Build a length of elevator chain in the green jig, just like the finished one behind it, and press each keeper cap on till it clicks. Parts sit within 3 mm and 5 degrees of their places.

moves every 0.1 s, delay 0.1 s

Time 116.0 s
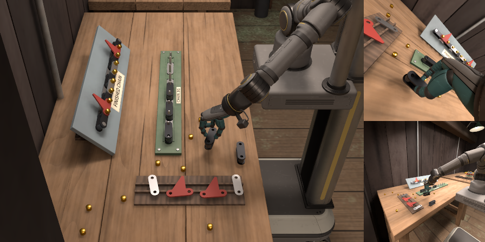C542 R521726493500600500404500529010t513523604i513554605m505538553e601643533

R462488560501494500500
R464494562500494500500
R467498562500494500500
R469499564500494500500
R472500564500494500500
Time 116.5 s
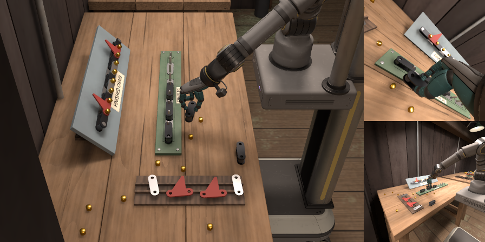C542 R506720516500600500402500521010t513523604i513554605m505538553e593633543

R475500565500494500500
R478500566500494500500
R480499568500494501500
R482499569500494501500
R485499569500494500500
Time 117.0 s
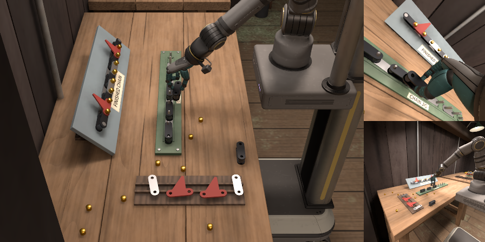C542 R496720542500600500401500512010t513523604i513554605m505538553e584627555

R488500570500494500500
R490500566500495500500
R493501559500495500500
R495503552500496500500
R497505542500496500500
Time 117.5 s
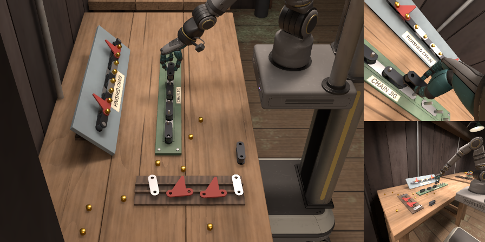C542 R491721570500600500400500503010t513523604i513554605m505538553e576622577

R498507533500497501500
R499505521
R499503511500499500500
R499501504500499500500
hold
